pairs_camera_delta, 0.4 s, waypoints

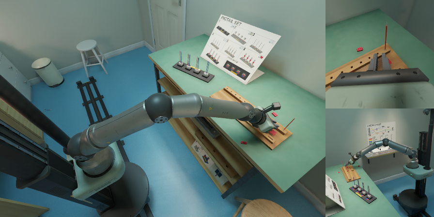R 523 73 719, 86 27 43, 8 76 -64, 12. Base. Camera 697, -8 -63 -77

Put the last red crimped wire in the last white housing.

position x=+21 y=+14 z=-13 rotation rx=+0.2 ry=+0.1 rz=-0.4
